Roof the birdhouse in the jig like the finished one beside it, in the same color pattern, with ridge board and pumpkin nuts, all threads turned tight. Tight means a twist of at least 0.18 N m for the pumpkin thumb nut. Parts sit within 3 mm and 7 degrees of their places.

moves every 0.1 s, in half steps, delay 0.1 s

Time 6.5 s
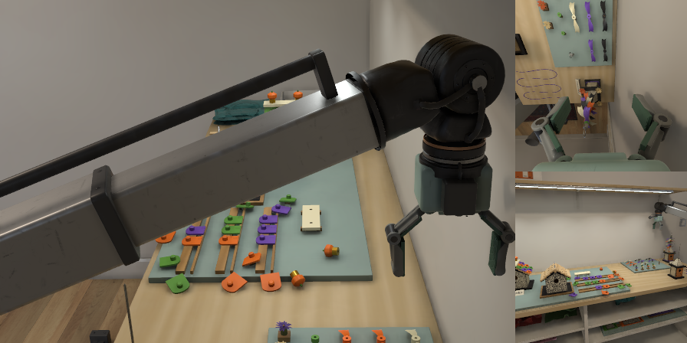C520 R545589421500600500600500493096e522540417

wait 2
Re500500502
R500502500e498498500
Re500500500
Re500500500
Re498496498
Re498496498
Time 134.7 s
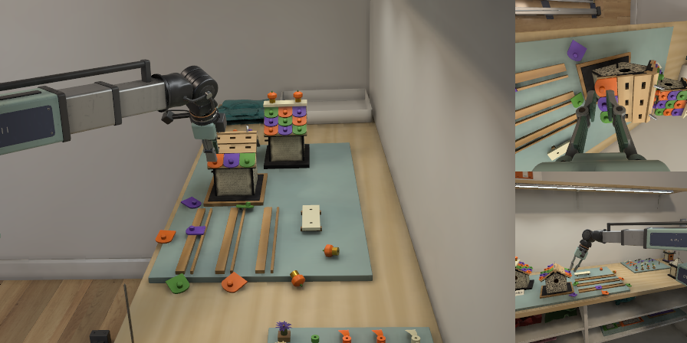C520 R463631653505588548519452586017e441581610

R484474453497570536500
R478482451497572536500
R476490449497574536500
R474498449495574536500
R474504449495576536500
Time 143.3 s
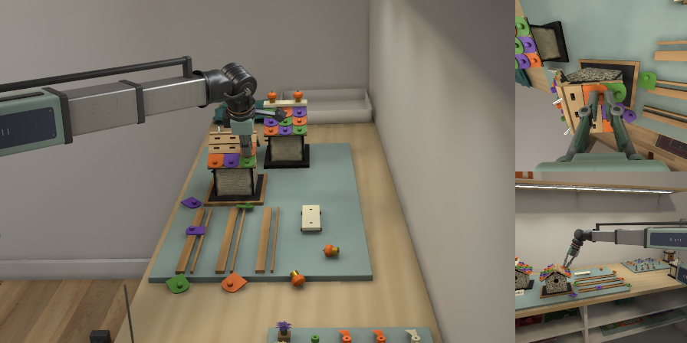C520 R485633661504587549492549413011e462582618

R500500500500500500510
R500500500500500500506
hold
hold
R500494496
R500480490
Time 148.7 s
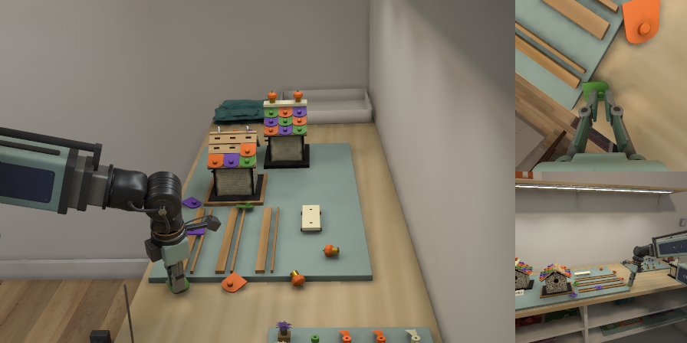C520 R447667557499596529548526416011e425605537

R502436514502504500500
R507414532504508502500
R516404563506514504500
R525404595508518506500
R532412619508520508500
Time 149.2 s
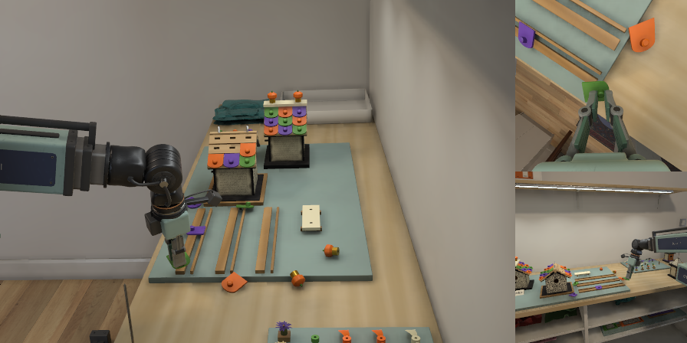C520 R449653563499595530544527414011e425595539

R535422635510522508500
R537430643510522508500
R537438647510522508500
R537444649510522508500
R537446649510524510500
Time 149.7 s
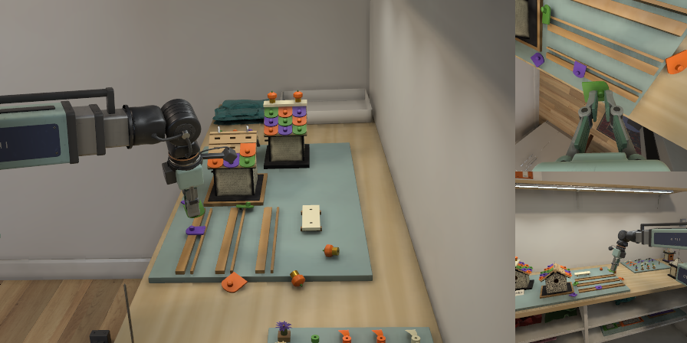C520 R456637590499594535529534411011e432584558

R537450649510524510500
R539452649510522510500
R539458651510522510500
R537460653510522510500
R537464653510522510500
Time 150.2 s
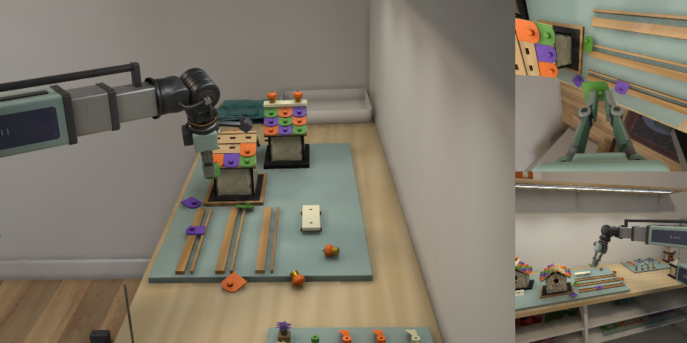C520 R464628620499591541512541410011e442576582

R537470653510522510500
R535482647510520510500
R531496637508518510500
R524514615506514506500
R517528589504508504500
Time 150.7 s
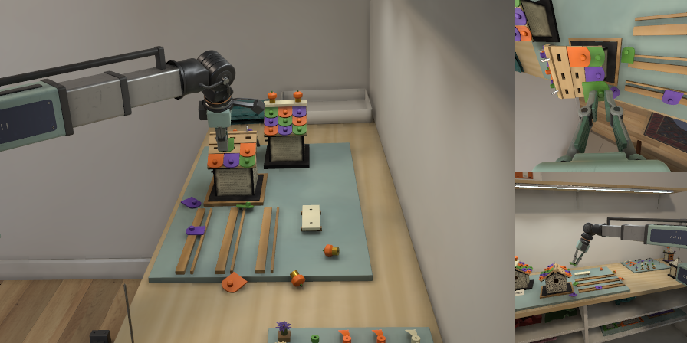C520 R471624650499588547496547412011e451573606

R510534560504504502500
R505532536
R503522518
hold
hold
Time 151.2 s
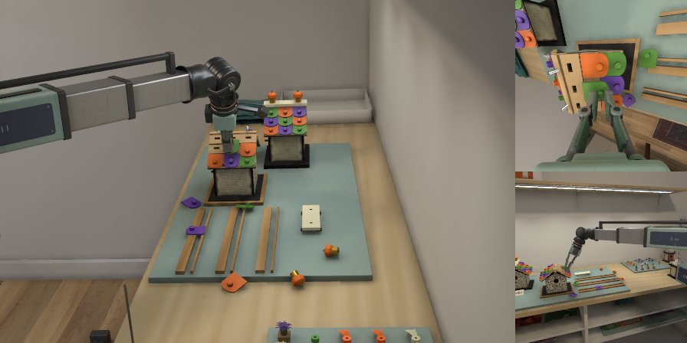C520 R473629661500587549493548413011e454579617

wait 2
R500502500498500500500
R500506502496502500500
R502508504
R500510506
R502510506
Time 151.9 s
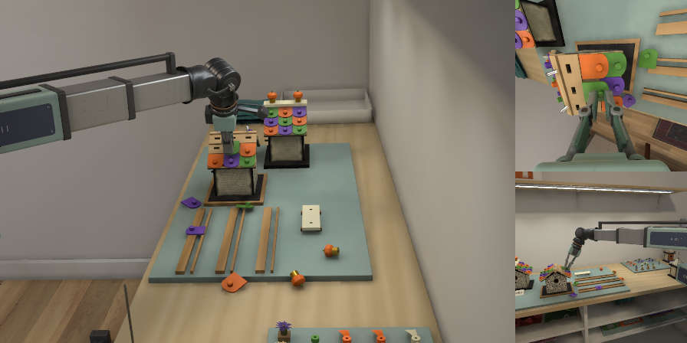C520 R473630661500588547492547412011e454579618

R500512506
R500510506
R500510506
hold
hold
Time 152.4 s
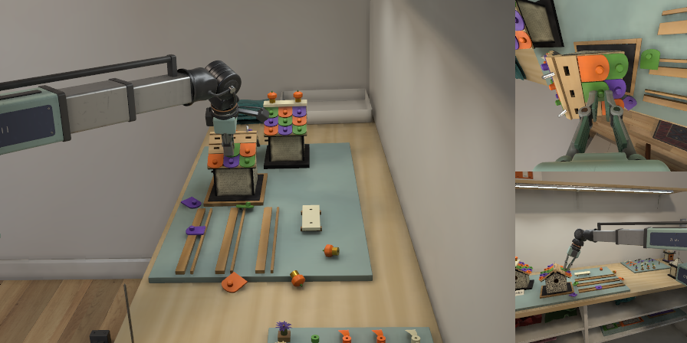C520 R473632662500588547492547412011e454581619

hold
R500504502500500500510
R500504502500500500506
hold
hold
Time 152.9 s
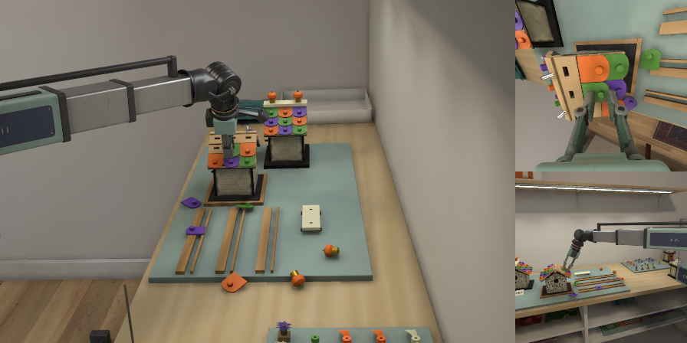C520 R473633662500588547492547412021e454582620

R500492496
R502478488
R499460474498490496500
R494446456492476488500
R486448440485458481507
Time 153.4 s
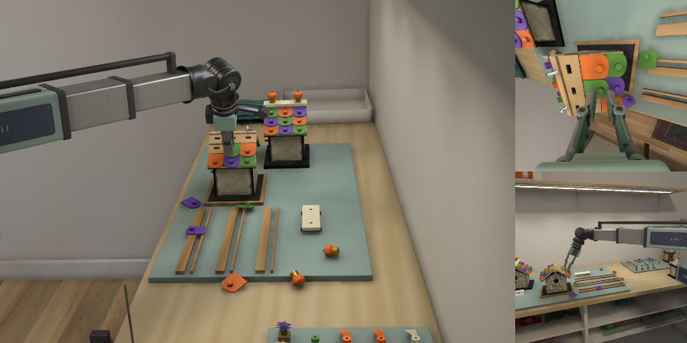C520 R473629660500588547495547412017e454579618

R475464425481444475500
R465488417477434473500
R457510415477430473500
R453528416475426473500
R453540420475426477500
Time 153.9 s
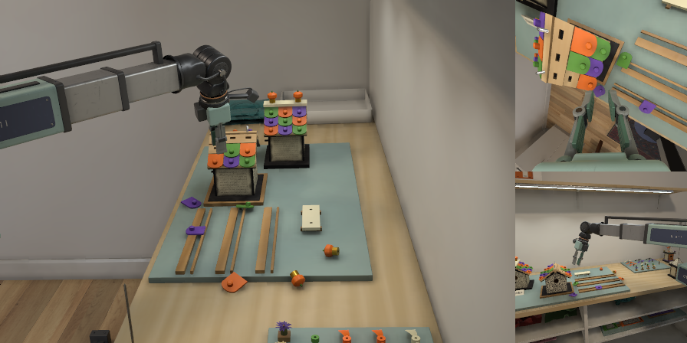C520 R467624645499594534538532413024e449571611

R453548422475424479500
R453552426475424481500
R455556428475424483500
R455560430476424487500
R460564435476424491500
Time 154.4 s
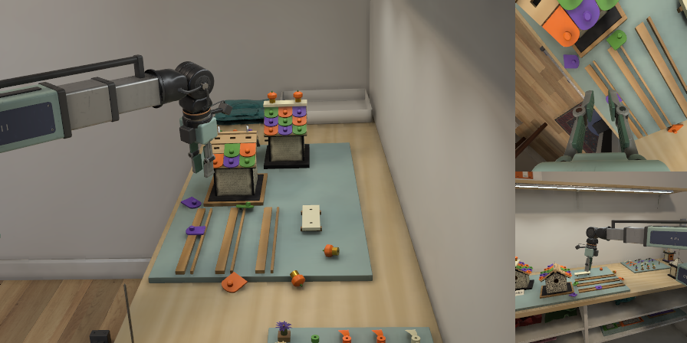C520 R458634629500598517581510442024e439577604

R464566443476426493500
R470568455478434495500
R479568467482444497500
R487564478488460498500
R494552488492476500500
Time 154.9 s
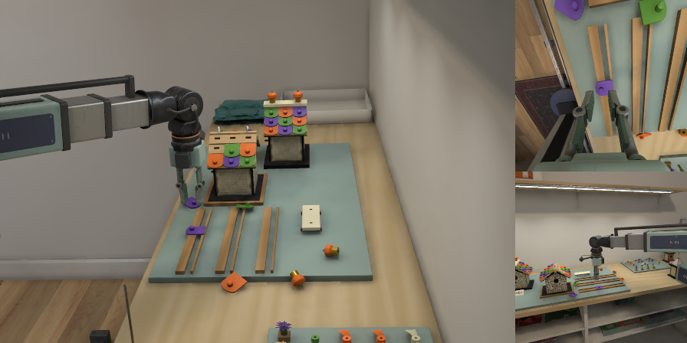C520 R451648619500600502599501484024e433588602

R498536496
R498520500498496500500
hold
R500502500
hold
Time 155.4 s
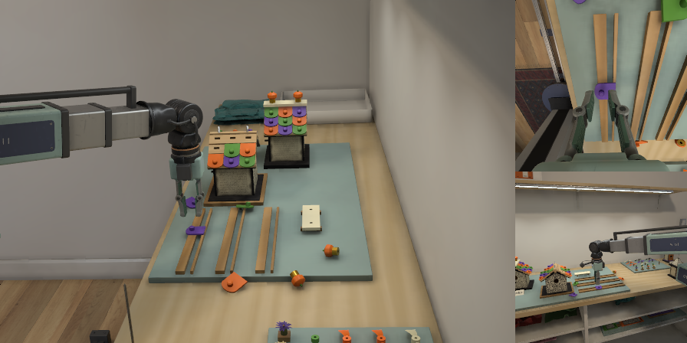C520 R451654618500600500600500492024e432594603

hold
R500506492
R499516484
R499530480
R499540484
R500540490
R498532496
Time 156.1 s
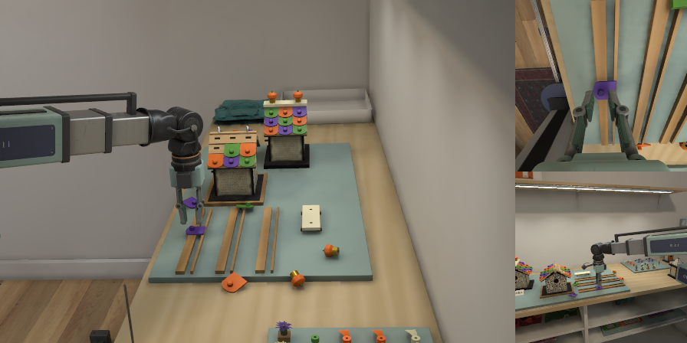C520 R451659616500600500600500492024e432597600

R500518498
R500510500
hold
hold
R500500500500502500476
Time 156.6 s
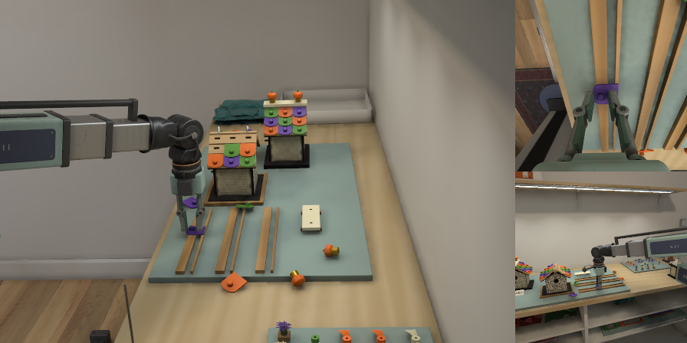C520 R451662615500600500600500492024e432600600

hold
hold
hold
hold
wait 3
R500484500
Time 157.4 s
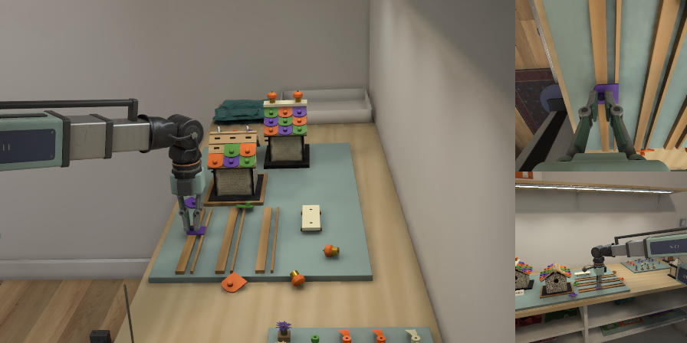C520 R451662615500600500600500491011e432600600

R500464502502496498500
R500440506508480498500
R502422514512462498500
R507412526518444495500
R513410538522432493500
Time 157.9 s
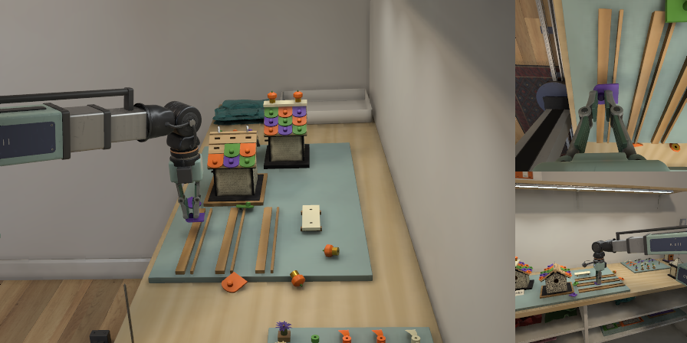C520 R451652617501600504600499503011e431594599

R518416553524426491500
R522422563526424487500
R525428573525422483500
R527434577525422481500
R527438581523424479500
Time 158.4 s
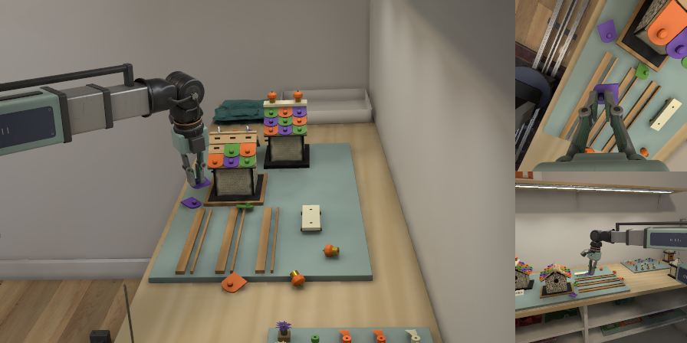C520 R455636628502598521585487552011e434581600

R527442585523424477500
R527446589523426473500
R527454591523426471500
R527468591523430469500
R525484587523436469500
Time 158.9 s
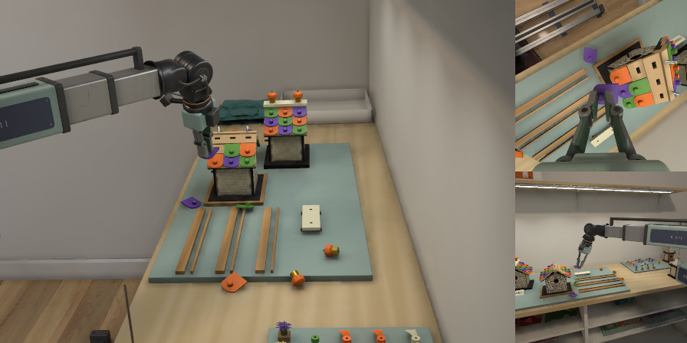C520 R460625646503593537544465583011e439573607

R521506579519446471500
R514526566515458477500
R510534550509474486500
R505534532506486492500
R503522518
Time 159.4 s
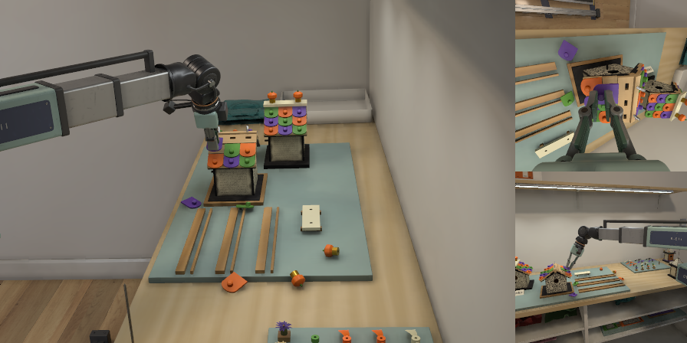C520 R464627660504587549509451587011e443577615

hold
hold
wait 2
R500504502
R500506504
R500510506
